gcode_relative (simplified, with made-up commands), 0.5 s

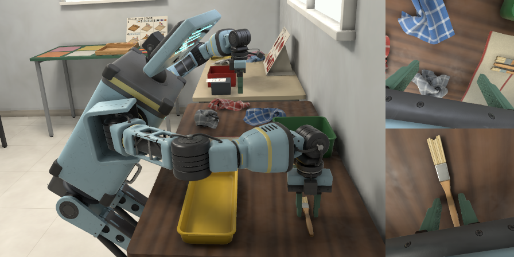R 627 -388 21, 0 0 -100, 100 -3 0, 32. L 441 333 180, 0 0 -100, 0 -100 0, 110. Base. Camera 466 -1376 645, -13 93 -35, 99 12 -6

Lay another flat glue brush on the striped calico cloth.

T1 G91 G1 X0.6 Y0.0 Z-5.6
